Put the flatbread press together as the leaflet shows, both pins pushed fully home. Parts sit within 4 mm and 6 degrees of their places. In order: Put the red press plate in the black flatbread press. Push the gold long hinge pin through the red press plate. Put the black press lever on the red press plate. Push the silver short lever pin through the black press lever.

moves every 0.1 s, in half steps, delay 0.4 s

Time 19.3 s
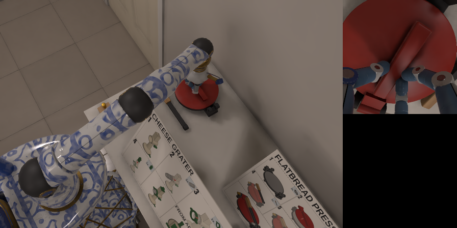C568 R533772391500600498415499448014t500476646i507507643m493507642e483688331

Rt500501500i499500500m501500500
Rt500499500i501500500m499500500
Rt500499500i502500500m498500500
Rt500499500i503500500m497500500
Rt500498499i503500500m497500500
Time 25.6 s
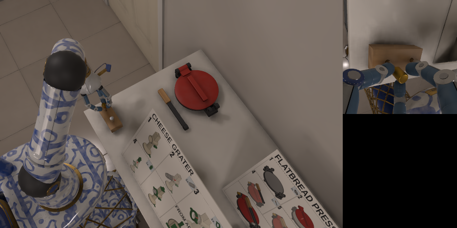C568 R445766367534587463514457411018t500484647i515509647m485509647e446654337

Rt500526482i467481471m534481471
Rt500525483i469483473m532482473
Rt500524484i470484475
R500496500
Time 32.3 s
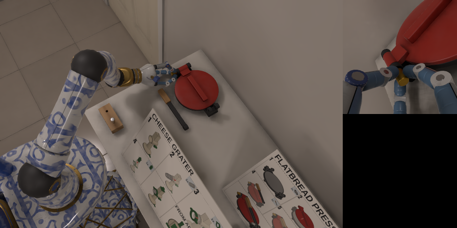C568 R512775408590532529480590462010t500490644i511508646m487508647e452681357

Rt500481504i512506500m490505500
Rt500477505
Rt500484503i507503500m494503500
Rt500497501m498501500
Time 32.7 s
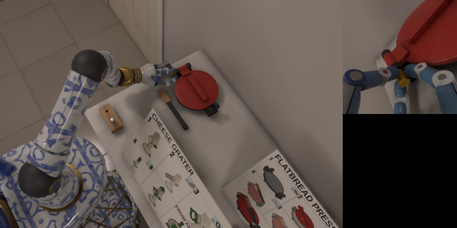C568 R512775408590532529480590462013t500490642i513509646m484510647e452681357

Rt500503500i503501501
Ri503500501
Ri504501502
hold
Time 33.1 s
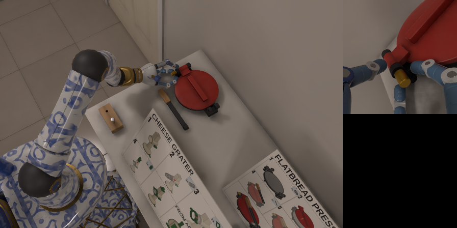C568 R513775408590532529480590462041t500469647i522514646m476514647e452681357

Ri504501501
hold
R500500498i505501501
R495500493
R487500491
R481500492
R476498496
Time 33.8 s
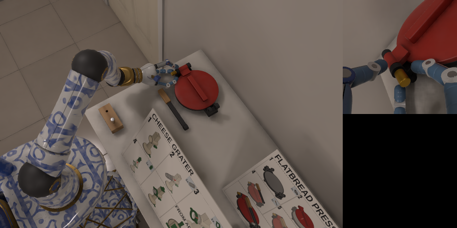C568 R512775408590532529480590462039t500472647i523514646m475514647e452681357

R476498504i498500500
R475496510
R481496514i497499499
R490496517
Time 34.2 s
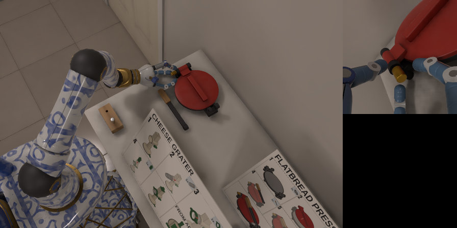C568 R510775407590532529480591462042t500472647i527514647m475514647e451681357

R499498514
R505498510
R511498509
R513500507
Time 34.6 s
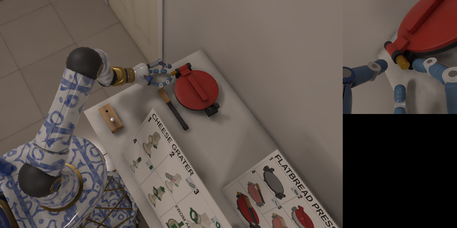C568 R505774409590532529480591462041t500472647i525514647m475514647e448680358

hold
hold
Ri500500501
hold
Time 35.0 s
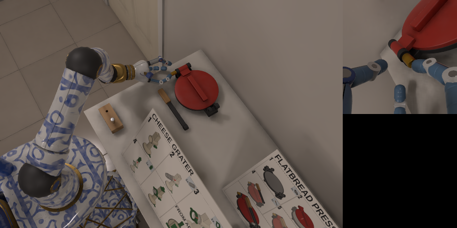C568 R506774411590532529480590462040t500472647i524514646m475514647e448681358

hold
R492496495
R483490486504500500500t500499500i501501501
R482472480511504509500
R490458477522510520500e513444461
R500460472539518532500
